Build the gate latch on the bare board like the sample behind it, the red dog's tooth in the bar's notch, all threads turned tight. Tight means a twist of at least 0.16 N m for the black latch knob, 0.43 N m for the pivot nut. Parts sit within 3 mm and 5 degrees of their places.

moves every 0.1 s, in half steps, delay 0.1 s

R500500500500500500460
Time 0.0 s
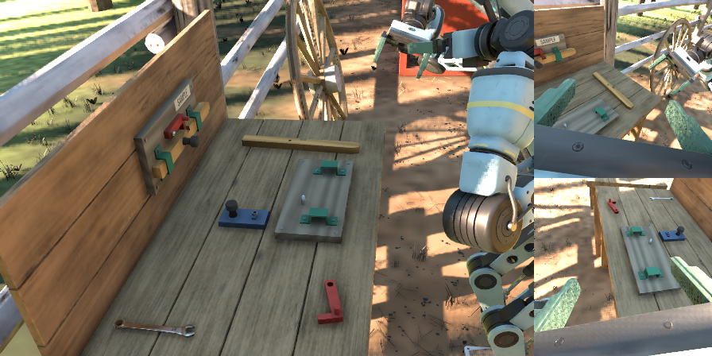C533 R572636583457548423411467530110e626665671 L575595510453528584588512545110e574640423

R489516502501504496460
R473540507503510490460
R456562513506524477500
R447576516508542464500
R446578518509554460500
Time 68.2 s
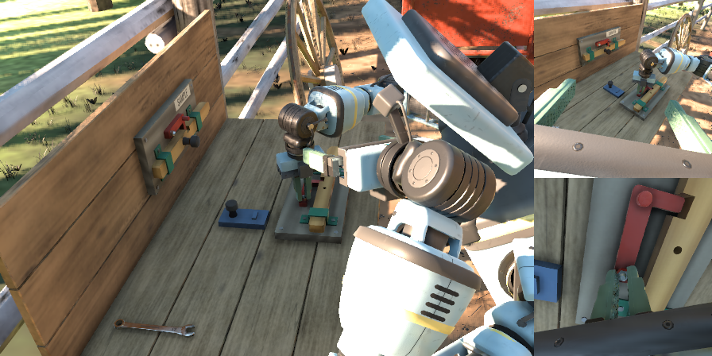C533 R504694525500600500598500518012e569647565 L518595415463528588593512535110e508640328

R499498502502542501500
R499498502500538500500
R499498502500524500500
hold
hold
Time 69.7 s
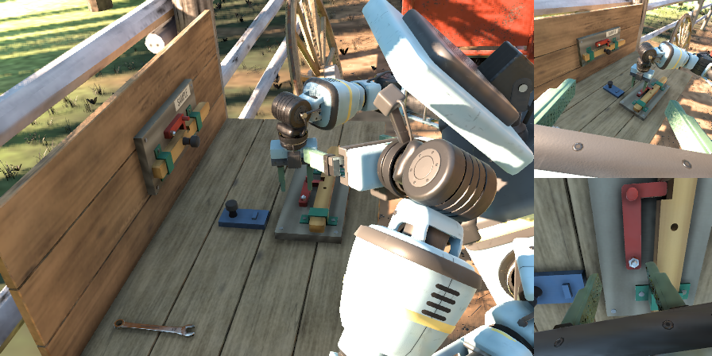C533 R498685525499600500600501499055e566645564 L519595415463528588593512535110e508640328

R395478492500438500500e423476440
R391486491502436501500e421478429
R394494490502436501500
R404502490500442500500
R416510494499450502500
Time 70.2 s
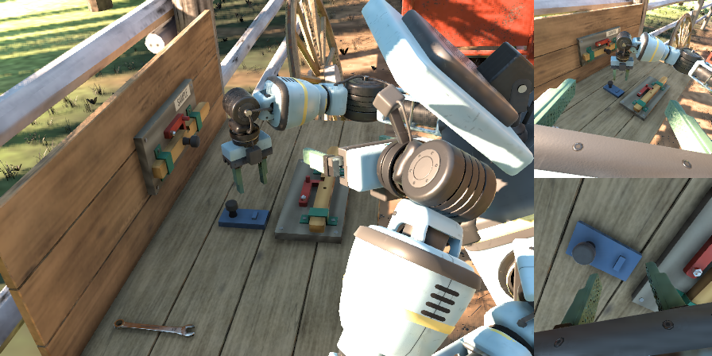C533 R470681522501600500584500554055e545639546 L518595415463529588593512535110e508640328

R436520496500462503500
R460526498500476503500
R478522499502488501500
hold
hold
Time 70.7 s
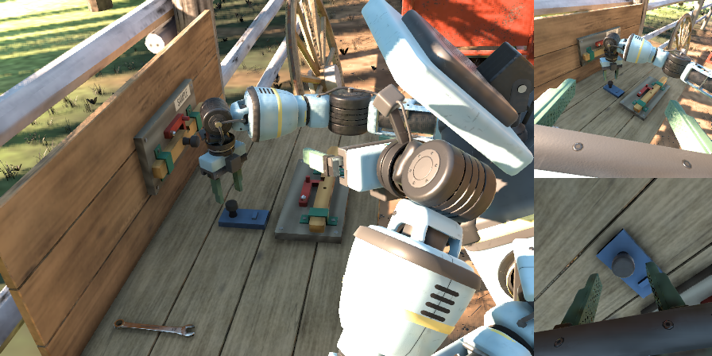C533 R458685521501600500568500573055e534638529 L518595415463529588593512535110e508640328

hold
R503524500
R504546498
R503546500
R502530501
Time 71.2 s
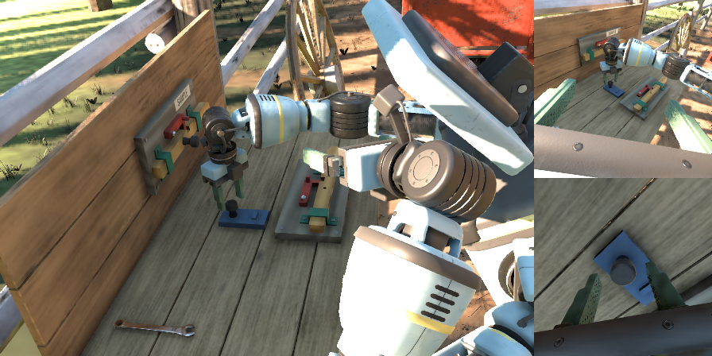C533 R458691521500600500568500573055e535641530 L518595415463528588593512535110e508640328

R502516501
hold
hold
R500500500499500502460
R500500500499500502460
R500500500500500500460
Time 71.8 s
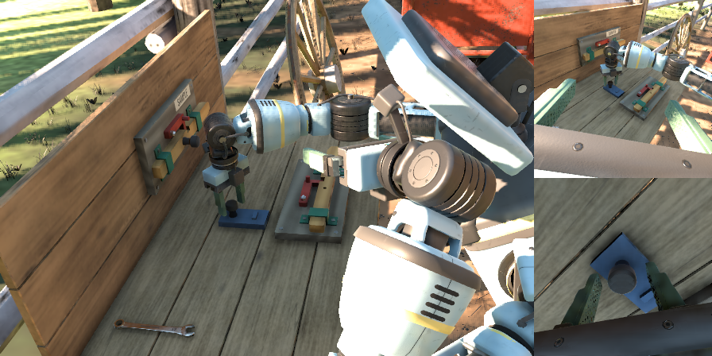C533 R459694521500600500568500573042e535643531 L518595415463528588593512535110e508640328

R498500499500500500465
hold
hold
hold
hold
R500478500
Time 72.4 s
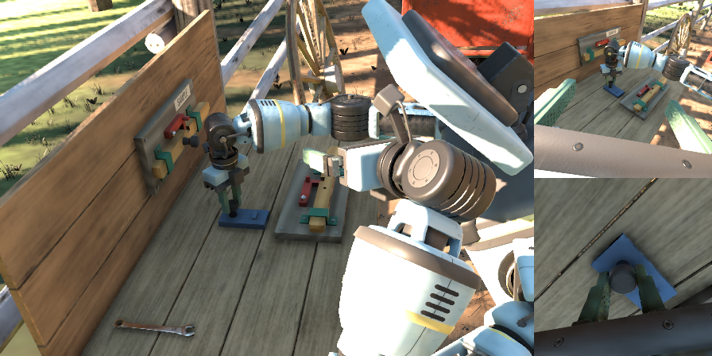C533 R458694521500600500568501573030e535643531 L518595415463528588593512535110e508640328

R504454501500494500500
R515434503502470501500
R530432507500444500500
R540442509500422500500
R547460509500408500500
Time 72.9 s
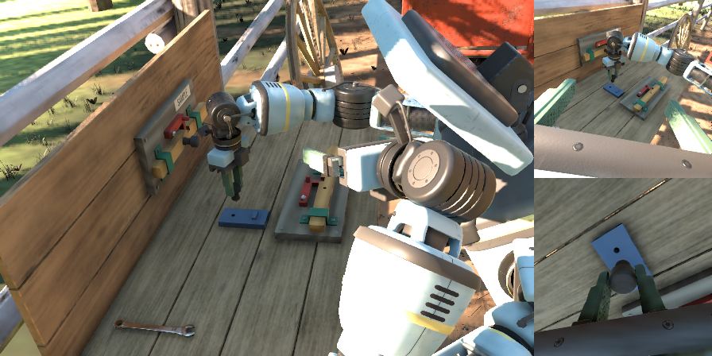C533 R463680522499600500544500590030e538638535 L518595415463528588593512535110e508640328

R551472512500402500500
R551478512498400499500
R550484509498402499500
R550488509500402500500
R551490512500402500500
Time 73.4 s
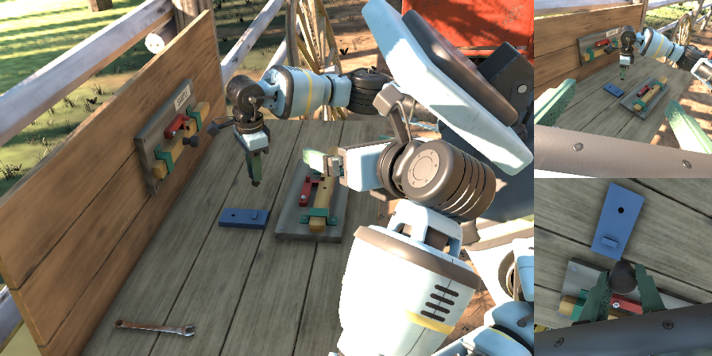C533 R476674525499600500455500589030e547636548 L518595415463528588593512535110e508640328

R551492512500400500500
R550496509500400500500
R550498509501402498500
R549498510501402498500
R549500510498402499500e541498529
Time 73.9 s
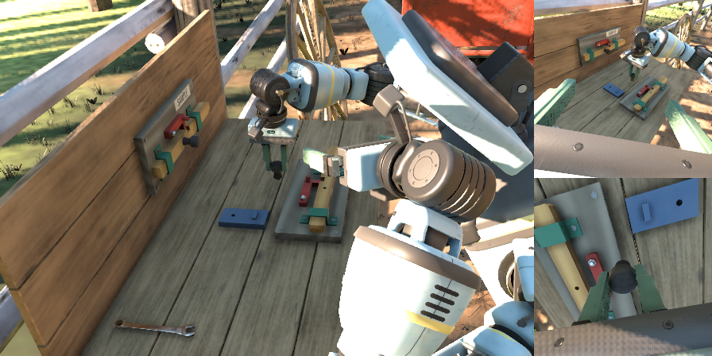C533 R490672528499600500401499516030e558637558 L518595415463528588593512535110e508640328

R549502510498402499500
R549504510500400500500
R550508509500400500500
R552508510501402498500
R551512512501402498500
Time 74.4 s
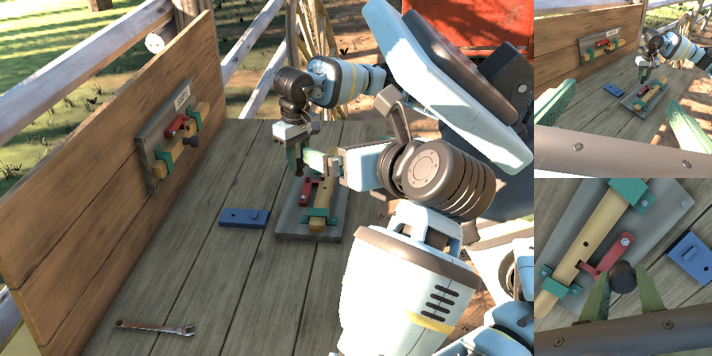C533 R505674531500600500435500424030e571638567 L518595415463528588593512535110e508640328

R549516510500402500500
R547520509500406500500e543506519
R543524509500414500500e544502517
R530528507498436499500
R519530504500458497500
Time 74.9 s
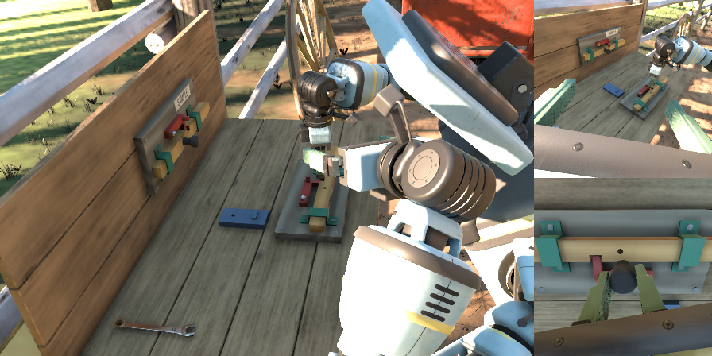C533 R516679533499600500505500400030e581640571 L518595415463528588593512535110e508640328

R510522503501478498500
hold
hold
hold
R500502500
R500508500499500502500
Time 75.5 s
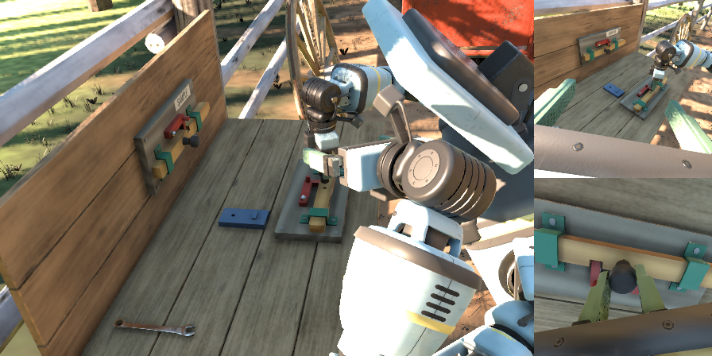C533 R518682534500600501519501402030e584641572 L518595415463528588593512535110e508640328

R500510500
R500510500
R500508500
R500508500
R500508500
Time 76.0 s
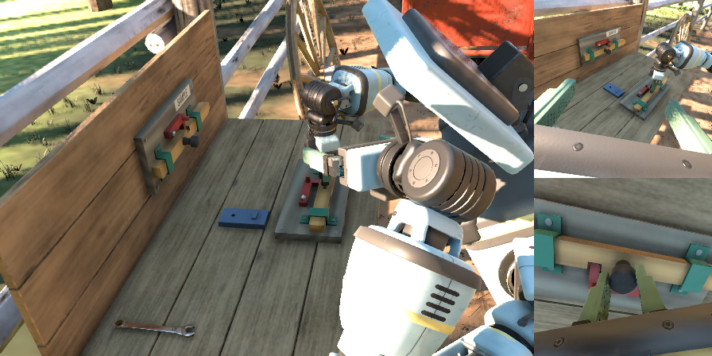C533 R518685533499600500519500402030e584642572 L518595415463528588593512535110e508640328

R500508500
R500506500
R500504500
hold
hold
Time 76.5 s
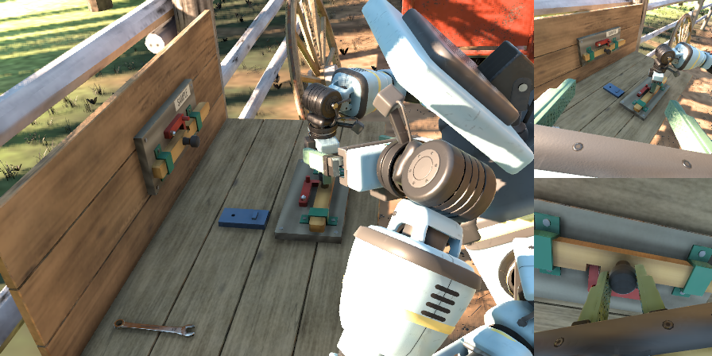C533 R518686534499600500519501402030e585642572 L518595415463528588593512535110e508640328

R501502498500532500500
R501502498500568500500
R500502500500590500500
R500502500500602500500
R500502500500608500500e502496501
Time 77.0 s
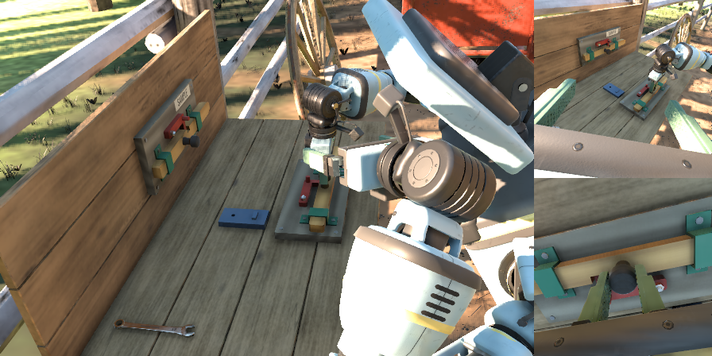C533 R518686533499600500468500405030e585643572 L518595415463528588593512535110e508640328

R500502500500608500500
R500502500501608498500
R500502500503608500500
R500502500503608500500
R502502501500608500500e500496500
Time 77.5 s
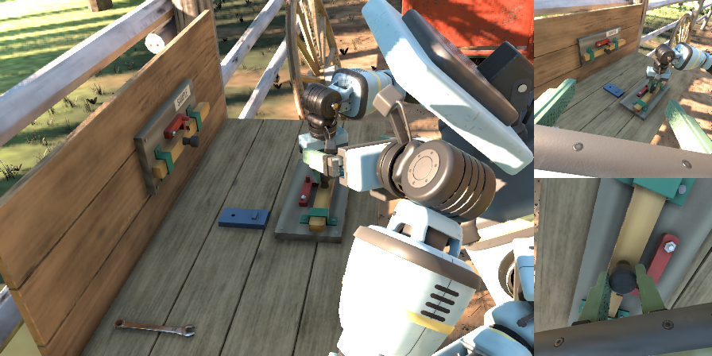C533 R518687533499600500403499477030e584643572 L518595415463528588593512535110e508640328

R502502501500608500500
R502502501500606500500
R501502498500606500500
R501502498500608500500
R503502500500608500500e500496500
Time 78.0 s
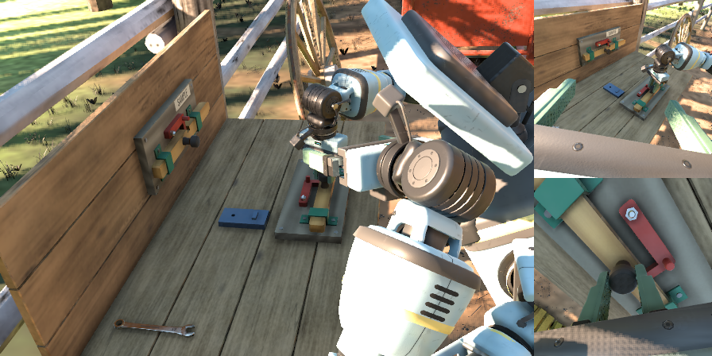C533 R518687533499600501436499577030e584643572 L518595415463528588593512535110e508640328

R503502500500606500500
R503502500500606500500
R503502500498608499500
R501502498498608499500
R501502498500608500500e500496500
